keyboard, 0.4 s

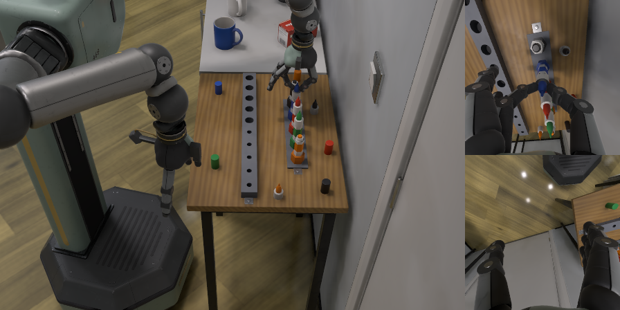R -126 895 765, 0 100 0, 25 0 97, 126, tips 0 -75 145, 23 74 147, 0 74 147, -23 74 147. L 184 1020 1246, -1 100 1, 97 1 -25, 10, tips 0 15 144, 23 -77 145, 0 -13 146, -23 -77 145. Base. Camera 1156, -1 73 69, 100 1 0

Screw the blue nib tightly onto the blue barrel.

L> e50 x10
